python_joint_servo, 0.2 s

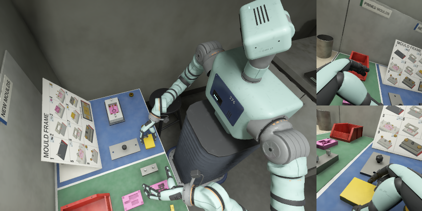R joints 5 24 -29 121 36 -67 73, 391 -72 816, 2 57 -82, 100 -5 0, 36, tips 13 6 105, 13 72 106, 5 37 62. L joints 13 54 -9 136 64 -61 113, 438 165 1028, 21 -87 -44, -94 -30 15, 81, tips 13 10 103, 18 -89 104, 3 -89 105. Torso joints 266. Base. Camera 512 307 1682, -23 -54 -81, -94 34 4
right.servo_j([0.081, 0.418, -0.504, 2.106, 0.621, -1.175, 1.270])
right.gripper.move(0.036)
right.move_thumb(0.013, 0.006, 0.105)
right.move_index(0.013, 0.072, 0.106)
right.move_middle(0.005, 0.037, 0.062)
left.servo_j([0.232, 0.939, -0.158, 2.367, 1.119, -1.073, 1.969])
left.gripper.move(0.081)
left.move_thumb(0.013, 0.010, 0.103)
left.move_index(0.018, -0.089, 0.104)
left.move_middle(0.003, -0.089, 0.105)
torso.move(0.266)
base.move(0.000, 0.000, 0.000)

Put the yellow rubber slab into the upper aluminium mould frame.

right.gripper.move(0.031)
right.move_thumb(0.013, 0.008, 0.105)
right.move_index(0.013, 0.067, 0.106)
